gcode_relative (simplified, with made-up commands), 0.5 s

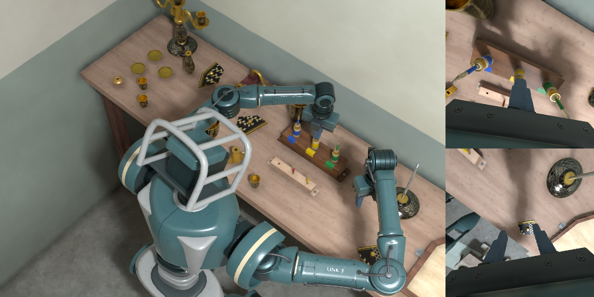R 428 -309 1084, 1 0 -100, 83 -56 1, 49. L 571 -22 1006, 1 0 -100, 23 -97 1, 0. Base. Camera -474 -605 2559, 41 41 -81, 68 -73 -2

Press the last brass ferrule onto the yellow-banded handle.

T2 G91 G1 X0.4 Y0.2 Z26.8 A0.0 B0.0 C0.0 S30.8
